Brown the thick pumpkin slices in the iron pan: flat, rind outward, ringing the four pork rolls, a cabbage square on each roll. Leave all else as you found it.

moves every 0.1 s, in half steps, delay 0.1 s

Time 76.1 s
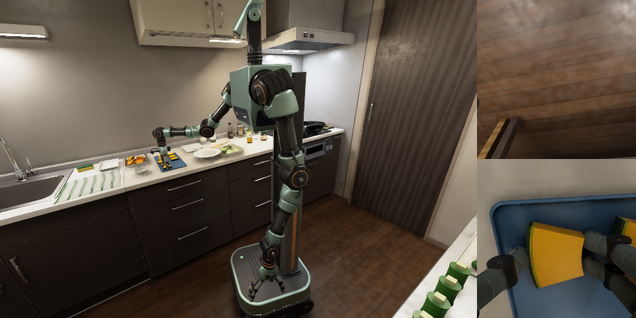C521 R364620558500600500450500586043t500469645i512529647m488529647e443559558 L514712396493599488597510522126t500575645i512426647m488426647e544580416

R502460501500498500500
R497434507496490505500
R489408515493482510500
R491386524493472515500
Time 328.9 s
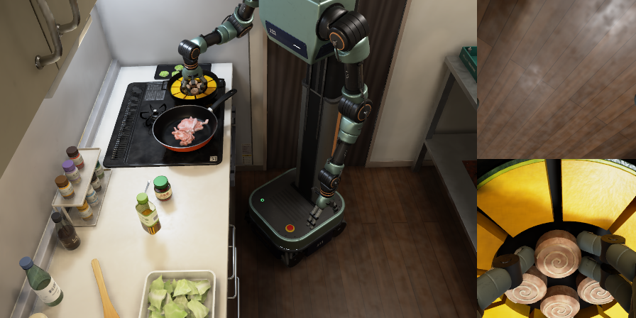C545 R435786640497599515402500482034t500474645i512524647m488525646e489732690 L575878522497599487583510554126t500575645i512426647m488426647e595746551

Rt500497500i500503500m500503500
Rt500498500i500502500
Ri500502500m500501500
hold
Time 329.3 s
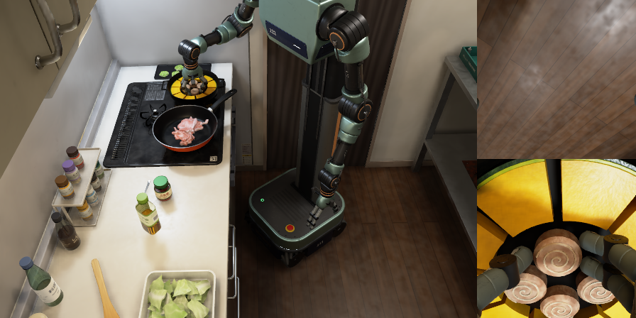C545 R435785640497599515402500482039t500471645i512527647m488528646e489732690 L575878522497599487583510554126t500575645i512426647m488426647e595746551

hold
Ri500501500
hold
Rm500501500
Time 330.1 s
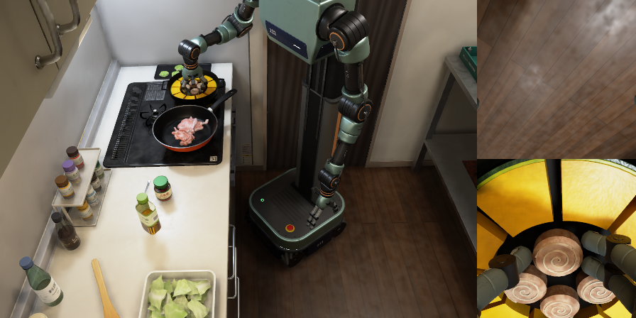C545 R435785640497599515402500482041t500471645i512528647m488529646e489732690 L575878522497599487583510554126t500575645i512426647m488426647e595746551

R502470500
R502454500t500498500i500502500m500501500
R484438498497492494500t500497500i500503500m500503500
R459428496493482487500
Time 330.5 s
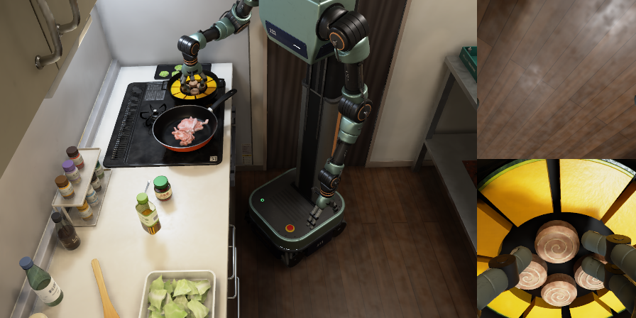C545 R434779640497599514402499482041t500470645i512529647m488529646e485728694 L575878522497599487583510554126t500575645i512426647m488426647e595746551

R427438516492484483500
R402462545495494487500
R395482568495504492500
R396490582496508496500
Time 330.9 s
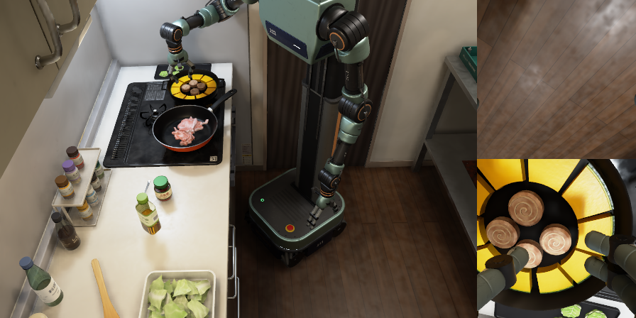C545 R420767644506599510404508473046t500468645i512531647m488531646e469715697 L575878522497599487583510554126t500575645i512426647m488426647e595746551

R407492590498512498500
R414492598498514500500
R423494607498516502500
R434496612498518502500
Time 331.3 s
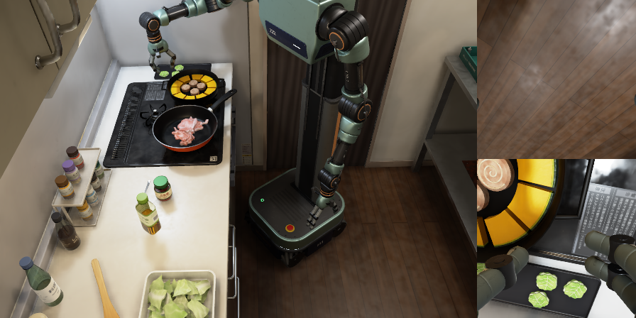C545 R398766663510599506402511481046t500468645i512531647m488531646e462705699 L575878522497599487583510554126t500575645i512426647m488426647e595746551

R448504618496518502500
R466518618496518504500
R485546608497512508500
R505576582497500512500
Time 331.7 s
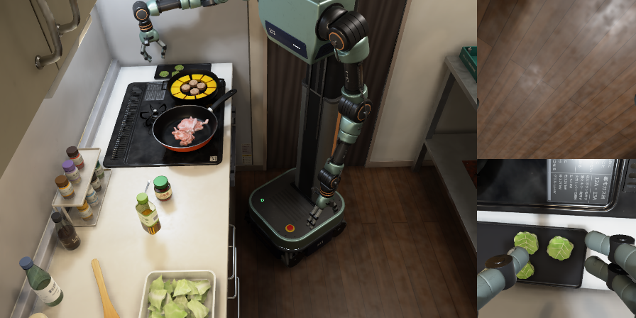C545 R386768689509600501401509494046t500468645i512531647m488531646e459699700 L574878522497599487583510554126t500575645i512426647m488426647e595746551

R515578551499494512500
R519562524501492510500
R515534506501494506500
R508512501
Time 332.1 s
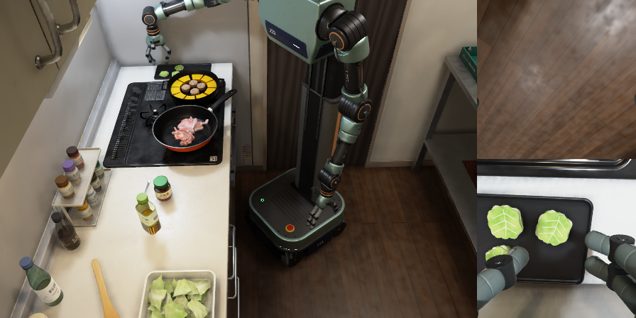C545 R387783701501600500400501492046t500468645i512531647m488531646e462701702 L575878522497599486583510554126t500575645i512426647m488426647e595746551

hold
hold
hold
hold
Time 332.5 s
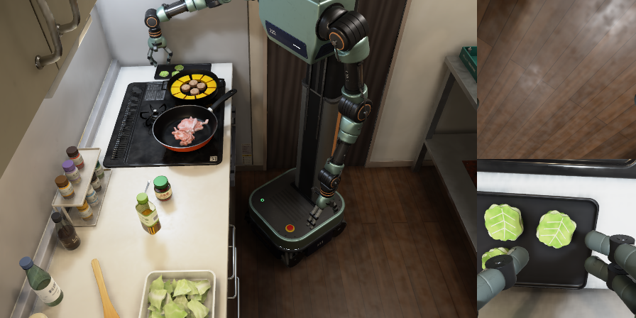C545 R388785702501600500400501491046t500468645i512531647m488531646e463702702 L575878522497599487583510554126t500575645i512426647m488426647e595746551

hold
R504516498500500502500
R504534498
R504544498
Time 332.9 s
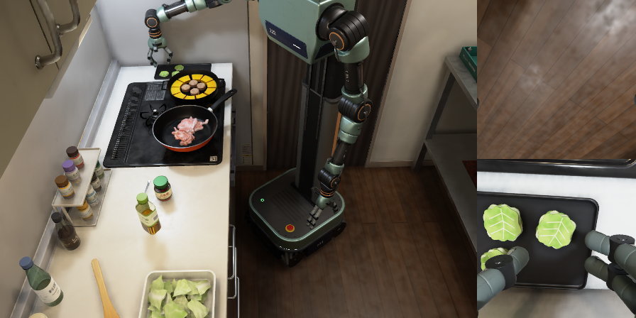C545 R388786702500600500400500491046t500468645i512531647m488531646e463703702 L575878522497599486583510554126t500575645i512426647m488426647e595746551

R504548498
R504540498
R504530500
R502518500502500502500
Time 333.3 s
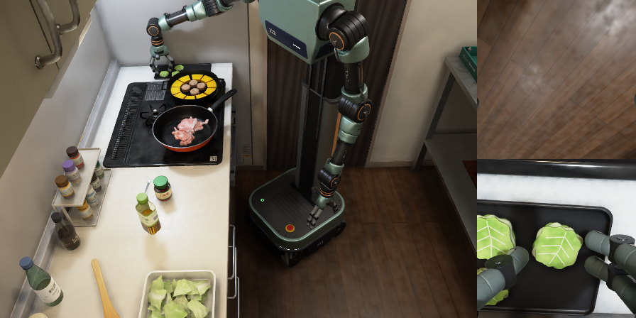C545 R388797701500600499400500491046t500468645i512531647m488531646e463710696 L574878522497599486583510554126t500575645i512426647m488426647e595746551

R502510500
hold
hold
hold
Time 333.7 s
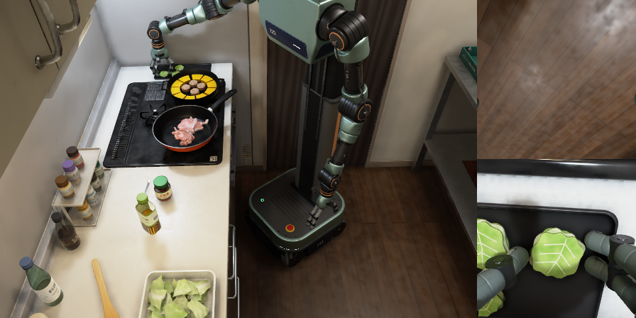C545 R388799701499600500400499491046t500468645i512531647m488531646e462712694 L575878522497599487583510554126t500575645i512426647m488426647e595746551

hold
hold
R504500500500500498500t500501500i500498500m500499500
Rt500505500i500495500m500496500
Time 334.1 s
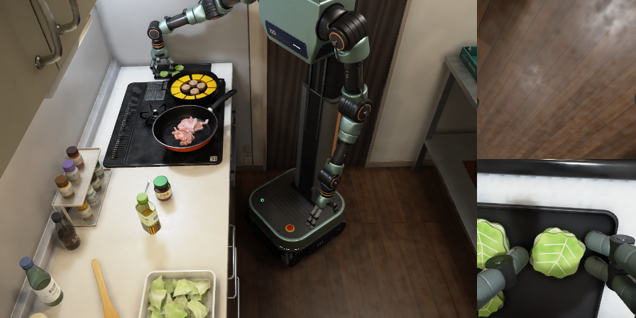C545 R388799701499600500400499491046t500468645i512531647m488531646e462712694 L575878522497599487583510554126t500575645i512426647m488426647e595746551

hold
Rt500505500i500495500m500496500
Rt500499500i500495500m500501500
Rt500503500i500498500m500499500
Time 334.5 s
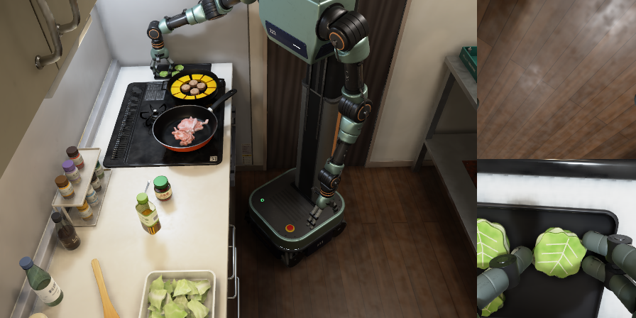C545 R388799701500600500400500491041t500471646i512529647m488529646e462712693 L575878522497599487583510554126t500575645i512426647m488426647e595746551

Rt500504499m500498499
Rm500497500
Ri500497499
R504498500
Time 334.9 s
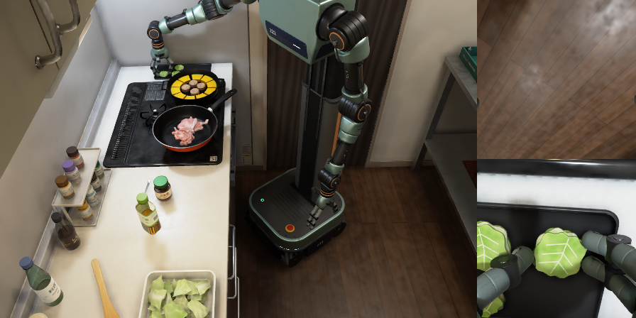C545 R388799701500600500400500491040t500472645i512529647m488529646e462712693 L575878522497599487583510554126t500575645i512426647m488426647e595746551

R504492500
R504480500
R502466500
R498446498500500498500
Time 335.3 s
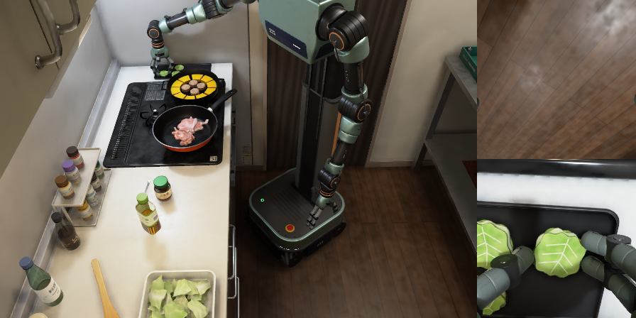C545 R388798701500600500400500491039t500472645i512528646m488529647e463711695 L574878522497599486583510554126t500575645i512426647m488426647e595746551

R489416491499502494500
R483398474501498490500
R494402440500490486500
R510420408500482484500
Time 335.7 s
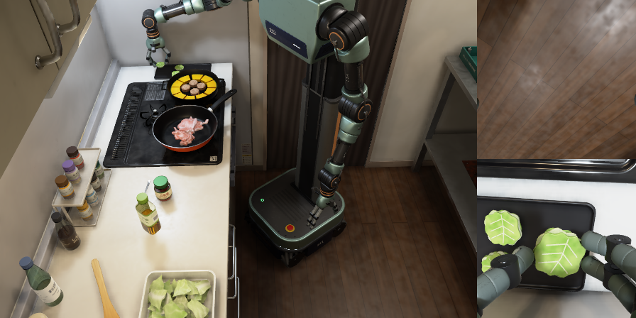C545 R386782699504600500401504491039t500472645i512528646m488529647e461704699 L575878522497599486583510554126t500575645i512426647m488426647e595746551

R526456385501476488500
R536484371501472494500
R544500371500472498500
R549500372498474500500
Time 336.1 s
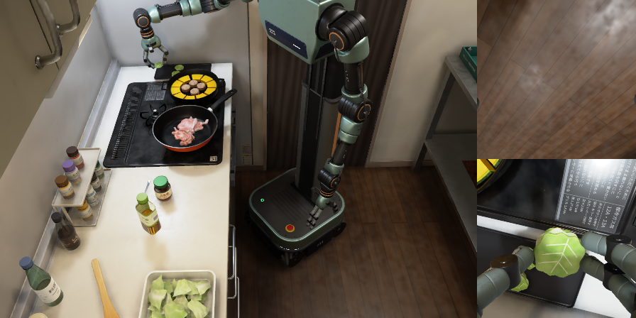C545 R391771675513599503404513474039t500472645i512528646m488529647e459707696 L574878522497599486583510554126t500575645i512426647m488426647e595746551

R553494372496476504500
R557484371495476509500
R561474379495478511500
R556470399493482511500
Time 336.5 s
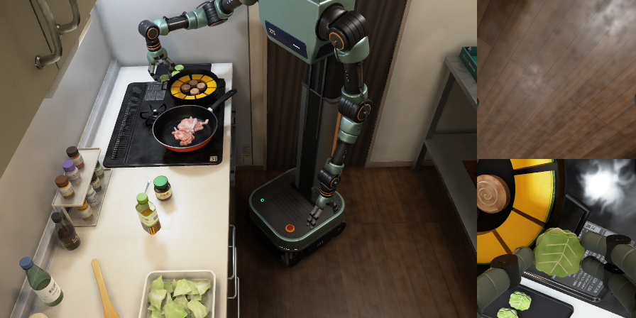C545 R402770647508600504411509455039t500472645i512528646m488529647e463719688 L574878522498599487583509554126t500575645i512426647m488426647e595746551

R544472425493488511500
R528480457497494506500
R514490480498496502500
hold
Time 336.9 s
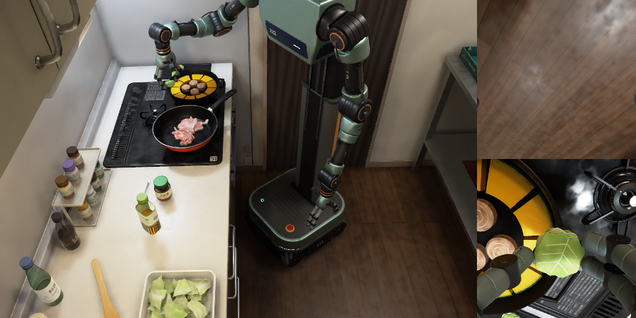C545 R411765630500600501415501447039t500472645i512528646m488529647e467726682 L575878522497599487583510554126t500575645i512426647m488426647e595746551

hold
hold
hold
B500501497
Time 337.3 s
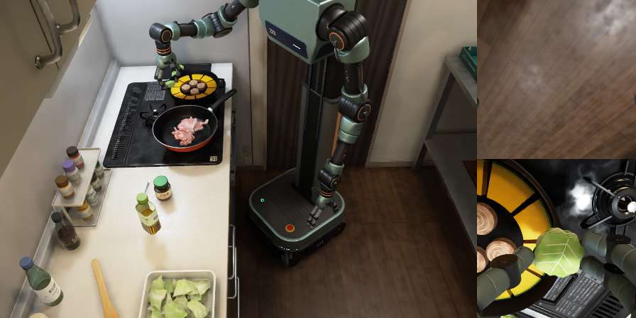C545 R411765629501600500416501446039t500472645i512528646m488529647e467726681 L574878522497599487583510554126t500575645i512426647m488426647e595746551

B501504485
B503509467
B504514452
B505517443
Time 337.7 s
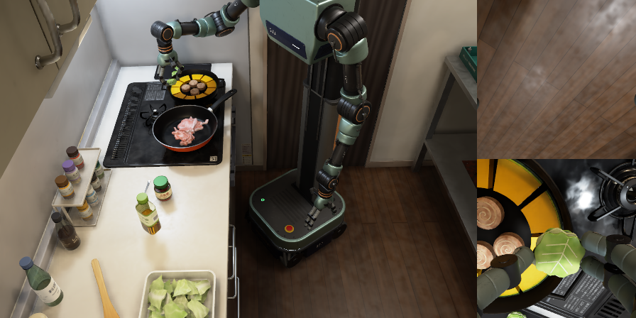C545 R413765635501600500413501450039t500472645i512528646m488529647e471726684 L571878520497599487586510550126t500575645i512426647m488426647e593746548

B505516444
B504514451
B503510464
B502504482
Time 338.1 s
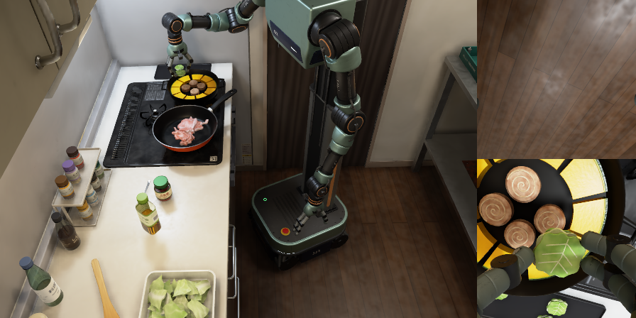C545 R422764651501600500406501465039t500472645i512528646m488529647e487726690 L559879511495599488593510535126t500575645i512426647m488426647e585746536

hold
hold
hold
hold
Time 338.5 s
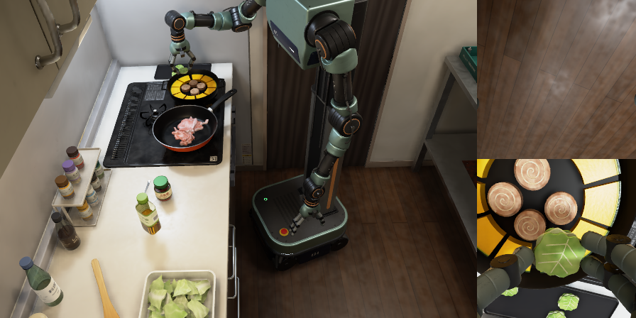C545 R423765654501600500405501468039t500472645i512528646m488529647e490726691 L556878511494599488594509532126t500575645i512426647m488426647e583746534

hold
hold
hold
hold
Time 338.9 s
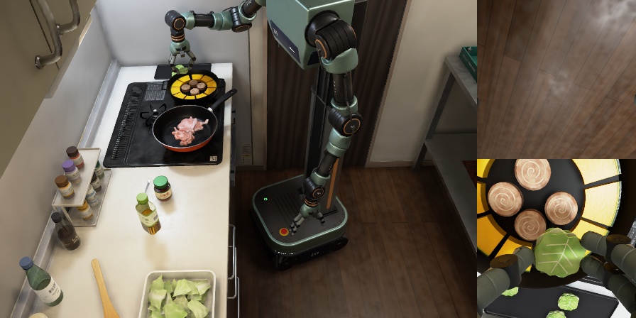C545 R423765654501600500405501468039t500472645i512528646m488529647e490726691 L556878511494599488594510532126t500575645i512426647m488426647e583746534

hold
R502498500500510500500
R504500500500520500500
R504502498500534502500
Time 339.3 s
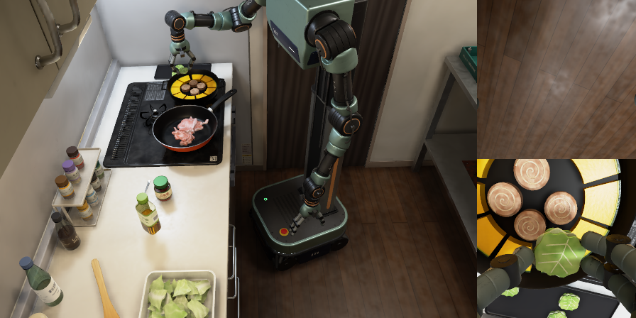C545 R423765654501600500404501471039t500472645i512528646m488529647e490726691 L556878511494599488594510532126t500575645i512426647m488426647e583746534

R504504498500542502500
R506508495500532500500
R506512495500518500500
R504510498500508502500
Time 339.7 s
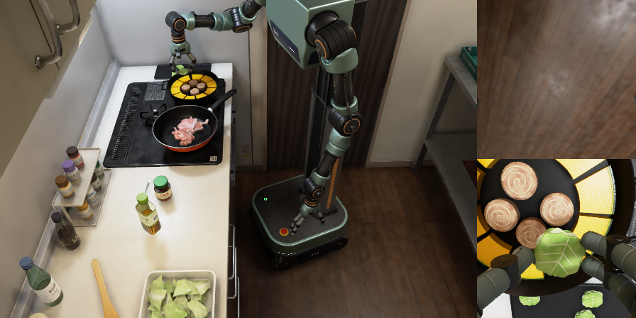C545 R423766654500600500400500496039t500472645i512528646m488529647e491727691 L556878511494599488594510532126t500575645i512426647m488426647e583746534

hold
hold
R502496500500500500500
hold
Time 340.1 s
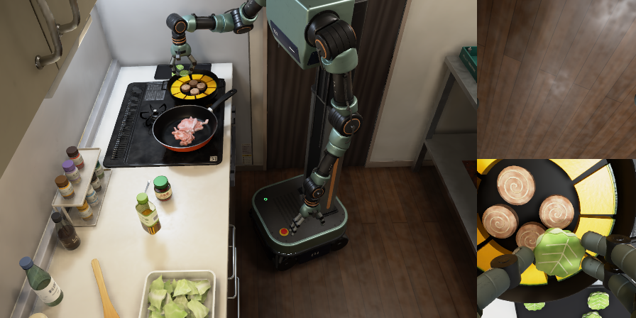C545 R424768653500600500400500500039t500472645i512528646m488529647e491728690 L556878511494599488594510532126t500575645i512426647m488426647e583746534

hold
hold
R503514490
R504530481
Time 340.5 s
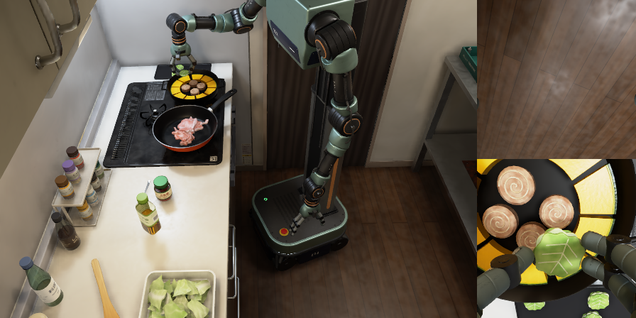C545 R424768653500600500400500500039t500472645i512528646m488529647e491728690 L556878511494599488594510532126t500575645i512426647m488426647e583746534

R504538477
R502540480
R503538488
R504532496500500500500
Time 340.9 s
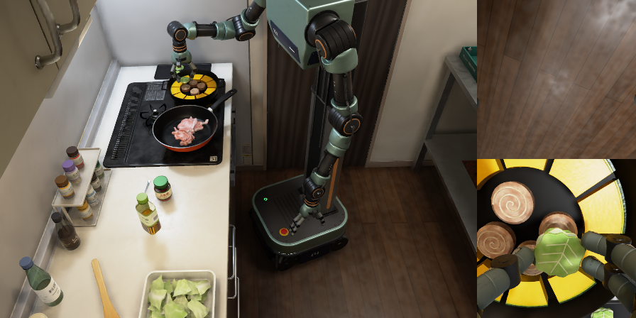C545 R424776649500600500400500500039t500472645i512528646m488529647e494734683 L556878511494599488594510532126t500575645i512426647m488426647e583746534

R502520500
R502512500i500499500
R502504500t500501500m500499500
Rt500499500i500501500m500501500
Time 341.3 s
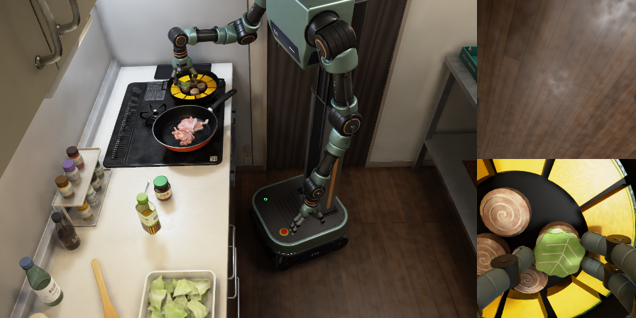C545 R424781649500600500400500500039t500472645i512528646m488529647e495736681 L556878511494599488594510532126t500575645i512426647m488426647e583746534

Rt500498500i500502500m500502500
Rt500497500i500503500m500503500
Rt500498500i500502500
Rt500498500i500501500m500501500
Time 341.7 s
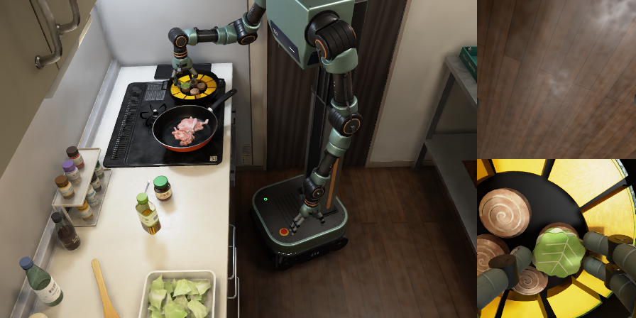C545 R424781649500600500400500500043t500470646i512530647m488530647e495736681 L556878511494599488594510532126t500575645i512426647m488426647e583746534

hold
Rm500499500
hold
hold
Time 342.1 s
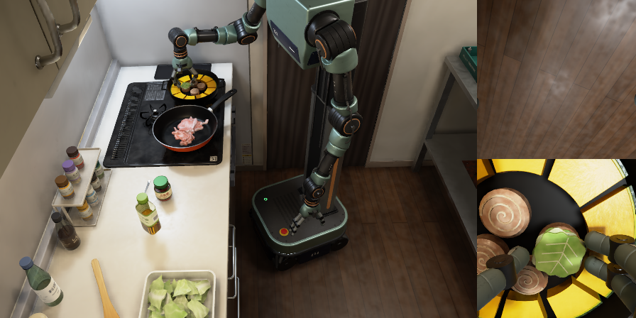C545 R424781649500600500400500500046t500469646i512531647m488531647e495736681 L556878511494599488594510532126t500575645i512426647m488426647e583746534

hold
hold
hold
hold
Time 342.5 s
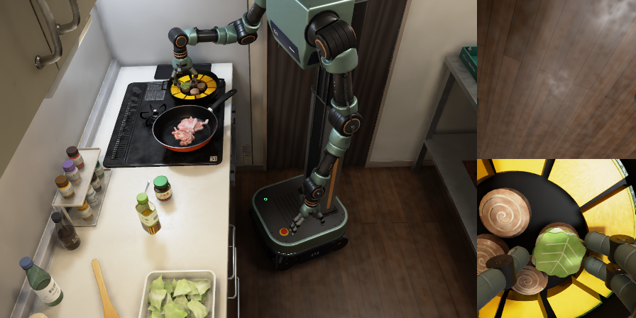C545 R424781649500600500400500500045t500468646i512531647m488531647e495736681 L556878511494599488594510532126t500575645i512426647m488426647e583746534

R502492500
R502482502
R502464502
R499452506t500499500m500501500
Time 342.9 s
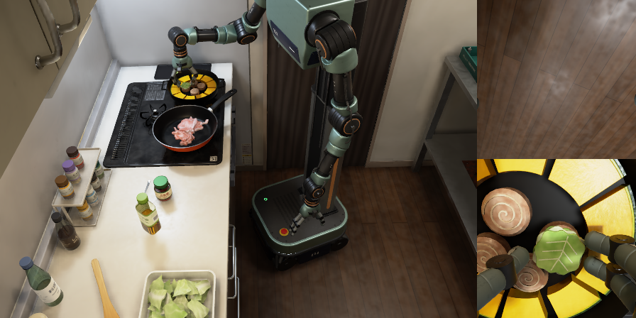C545 R424780649500600500400500500045t500468646i512531647m488531647e495735681 L556878511494599488594510532126t500575645i512426647m488426647e583746534

R480460534504498502500
R461472569508496501500
R454482595512502497500
R456488611515510492500
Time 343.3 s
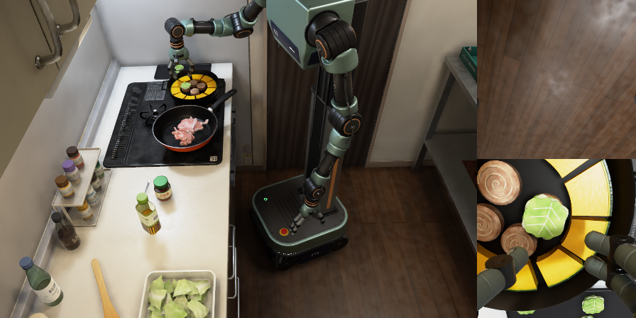C545 R419772656499600503400499498046t500468646i512531647m488531647e490729687 L556878511494599488594510532126t500575645i512426647m488426647e583746534

R466494616513514491500
R475500621511516489500
R485512620507512491500
R489522620503508494500
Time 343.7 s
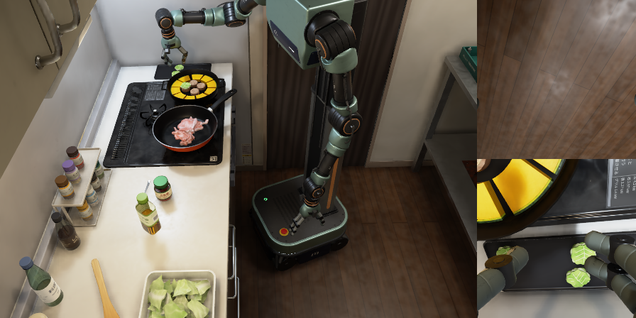C545 R411771682508599512401507508047t500468646i512531647m488531647e483720694 L556878511494599488594510532126t500575645i512426647m488426647e583746534

R491540608498496502500
R492552593495486511500
R492546561496482515500
R494534535498484514500
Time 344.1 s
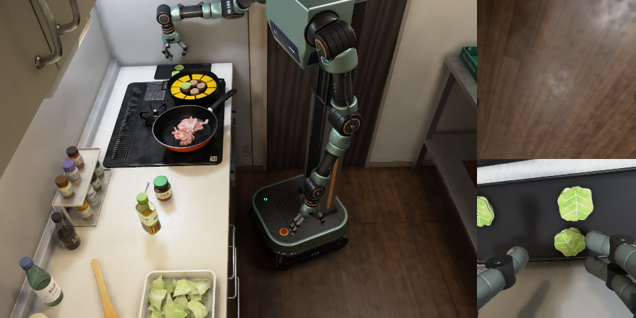C545 R408779706508599511400507506047t500468646i512531647m488531647e483714699 L556878511494599488594510532126t500575645i512426647m488426647e583746534

R497516512499490510500
hold
hold
hold
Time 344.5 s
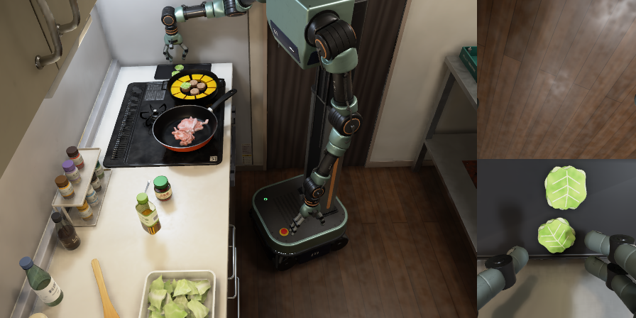C545 R406784711500600509400500498047t500468646i512531647m488531647e485714701 L556878511494599488594510532126t500575645i512426647m488426647e583746534

hold
hold
hold
R503516506
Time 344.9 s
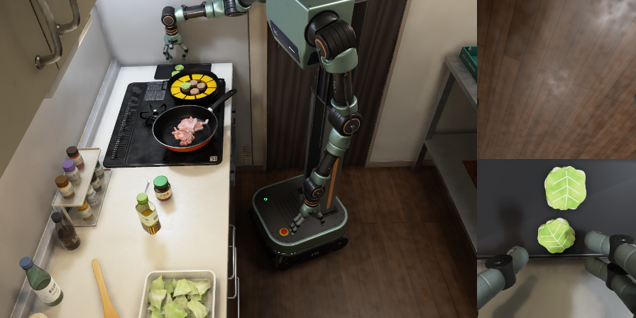C545 R406784711500600510400500498047t500468646i512531647m488531647e485714701 L556878511494599488594510532126t500575645i512426647m488426647e583746534

R503536512
R501544514
R501546514502500500500
R503540508
